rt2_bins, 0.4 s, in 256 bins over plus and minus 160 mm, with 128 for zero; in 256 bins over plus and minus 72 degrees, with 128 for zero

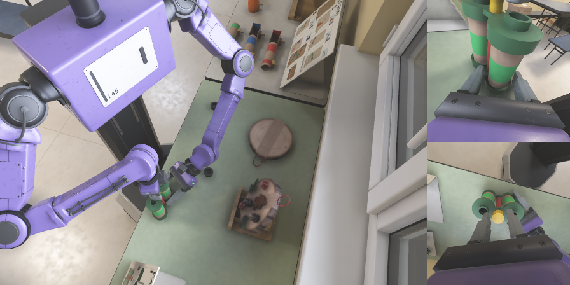R 307 -133 144, 0 1 -100, -75 66 0, 37. L 290 -108 23, -16 -89 -42, -98 18 0, 64. Base. Camera 681 -236 1041, -35 34 -87, 73 68 -2

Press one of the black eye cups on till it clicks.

0 128 128 138 128 128 131 154 130 140 132 128 128 128 82 128 128 128
